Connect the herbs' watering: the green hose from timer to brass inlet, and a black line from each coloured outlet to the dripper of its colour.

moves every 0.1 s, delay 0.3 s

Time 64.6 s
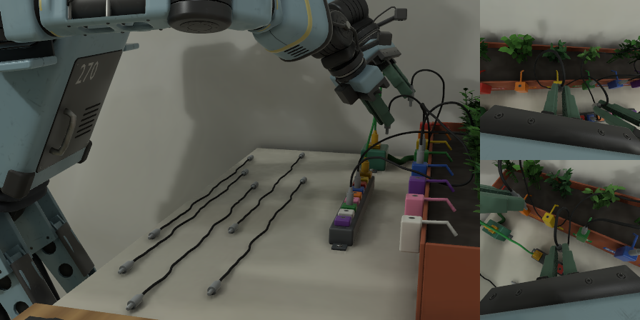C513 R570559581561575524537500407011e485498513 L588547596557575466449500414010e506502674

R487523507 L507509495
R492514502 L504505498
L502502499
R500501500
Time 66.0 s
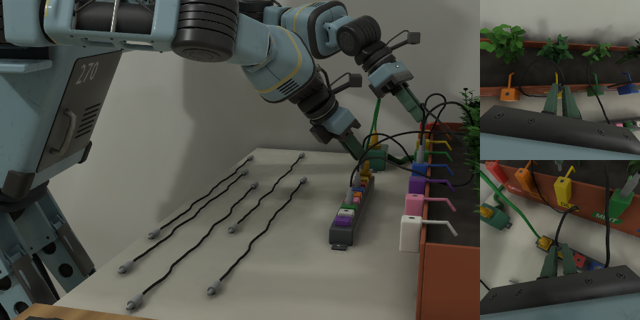C513 R562576588562574525537501407011e486507516 L593556592557575466449500414010e507507666

R500511500 L500511500
R501510501 L500510500
R501509500 L500509500
hold
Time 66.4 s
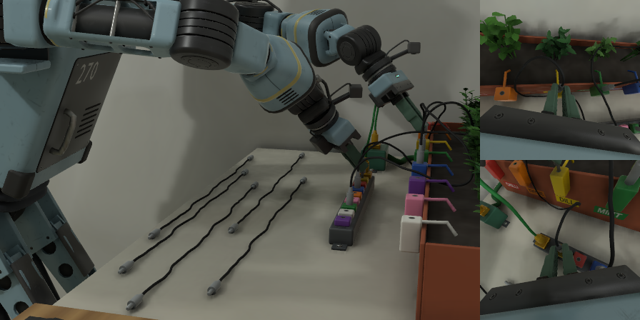C513 R562580588562574527537502407011e486510516 L593561592558574466449500414010e507509665

hold
R501511500500492501500 L500512500501492501500
R501516500500485501500 L500516500501484501500
R501519500499482501500e501499501 L501518500501482502500
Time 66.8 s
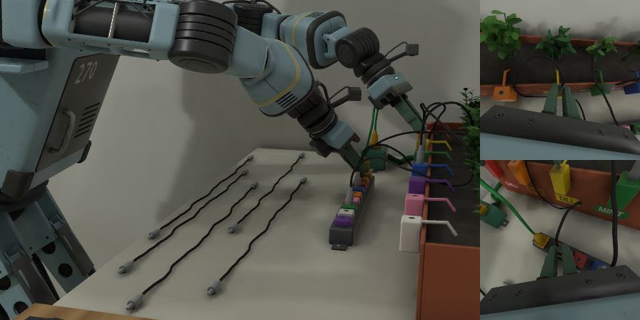C513 R562581588563573527537502407011e486511516 L593561592558574466449500414011e507510665

R501519500499484502500e502498505 L501520500500484503500
R501518500499497502500e502501507 L501520500500497503500
R501517500498511503500 L501521500501511504500
R500513500498517504500 L501522500501518505500
